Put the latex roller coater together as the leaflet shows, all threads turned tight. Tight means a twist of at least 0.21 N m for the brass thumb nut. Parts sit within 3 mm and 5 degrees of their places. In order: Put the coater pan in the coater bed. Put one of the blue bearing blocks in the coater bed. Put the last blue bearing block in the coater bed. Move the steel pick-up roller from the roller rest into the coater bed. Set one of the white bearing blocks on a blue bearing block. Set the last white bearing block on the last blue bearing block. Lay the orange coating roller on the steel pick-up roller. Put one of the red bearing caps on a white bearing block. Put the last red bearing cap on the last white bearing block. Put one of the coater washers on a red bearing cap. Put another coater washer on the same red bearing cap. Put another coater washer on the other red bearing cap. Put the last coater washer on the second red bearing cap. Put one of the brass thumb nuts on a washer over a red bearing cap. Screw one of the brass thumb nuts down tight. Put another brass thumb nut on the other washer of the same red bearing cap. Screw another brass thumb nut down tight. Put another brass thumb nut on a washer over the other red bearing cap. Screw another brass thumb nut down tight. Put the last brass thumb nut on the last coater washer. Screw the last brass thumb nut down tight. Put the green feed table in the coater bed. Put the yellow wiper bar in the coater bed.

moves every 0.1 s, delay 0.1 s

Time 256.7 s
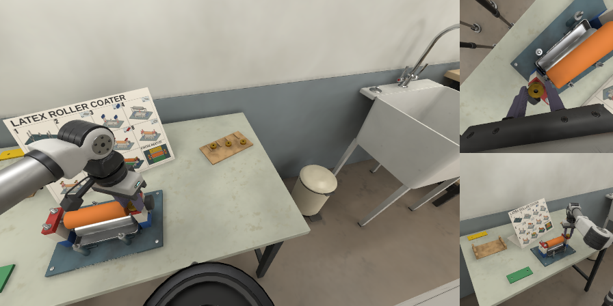C546 R437610313499600497400500504035e413545228 E485545

R500500500500440501500e500500500
R500500501501440501500e499502500
R500500500501440501500e501498500
R500500500501440501500e501498500
R500500500500440501500e499502500
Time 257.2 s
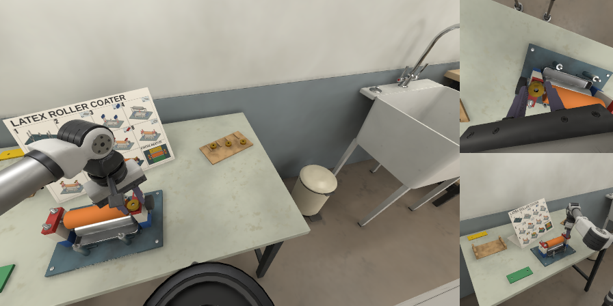C546 R437610313500600498447498415035e413545228 E485545

R500500500500441501500
R500500500500441501500e499503500
R500500500500440501500e500499500
R500500501501440501483
R500500500500440502500
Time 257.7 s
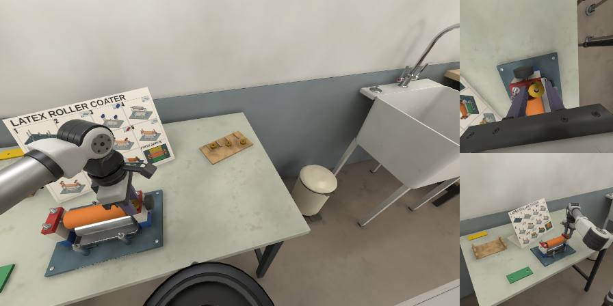C546 R437610313500600497546498411035e414544228 E485545

R500499499500444501500e506486500
R500499500500463501500
R500500501501485500500
hold
hold
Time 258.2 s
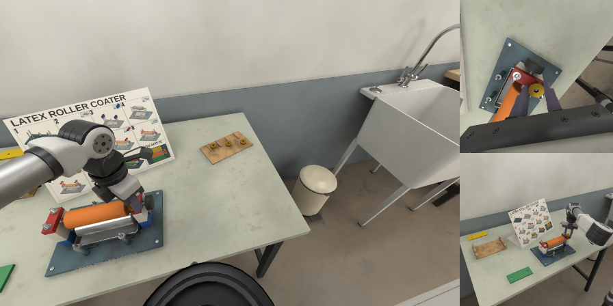C545 R437610313500600497585499447029e415539228 E485545

hold
hold
R500500500500523500500e495513500
R500500500500546499500
R500500500500559499500
R500500500500560499500
